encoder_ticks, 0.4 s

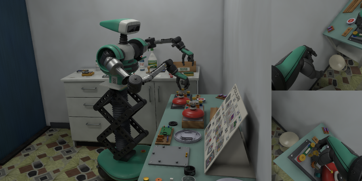R joints 64 21 -67 106 36 -80 45, 485 65 76, 0 1 -100, 88 48 0, 15, tips 13 32 124, 23 60 124, 6 64 125, -10 40 59, -21 40 53. L joints 87 100 -70 127 81 -62 26, 433 364 194, 1 0 -100, -100 9 -1, 41, tips 15 -9 125, 15 -85 126, 6 -43 74, -10 -40 66, -21 -39 59. Torso joints 239. Base. Camera 1155 -1819 648, -47 84 -28, 88 47 -7
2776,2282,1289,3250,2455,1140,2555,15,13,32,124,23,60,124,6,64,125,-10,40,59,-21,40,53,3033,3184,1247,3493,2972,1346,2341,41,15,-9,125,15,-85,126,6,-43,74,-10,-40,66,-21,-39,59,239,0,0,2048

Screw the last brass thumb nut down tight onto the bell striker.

2765,2162,1277,3195,2283,906,2875,0,20,57,114,22,52,121,5,50,119,-10,40,57,-21,41,51,3032,3184,1246,3493,2972,1347,2341,40,15,-9,125,15,-85,126,6,-43,74,-10,-40,66,-22,-39,59,239,0,0,2048
